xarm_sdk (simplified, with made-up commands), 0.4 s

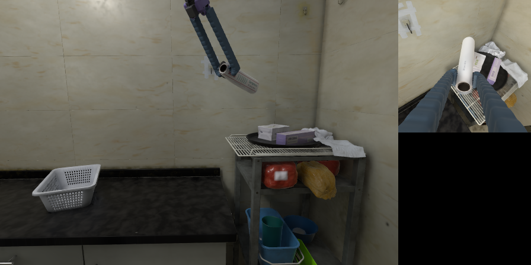R 132 -1015 599, 1 -67 -75, -100 -3 2, 47. Camera -461 -223 489, 69 -71 -17, -72 -69 -1
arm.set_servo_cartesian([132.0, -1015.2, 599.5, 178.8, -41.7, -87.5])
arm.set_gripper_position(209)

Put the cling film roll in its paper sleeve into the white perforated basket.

arm.set_servo_cartesian([222.0, -921.7, 580.0, 178.8, -37.0, -77.1])
arm.set_gripper_position(167)
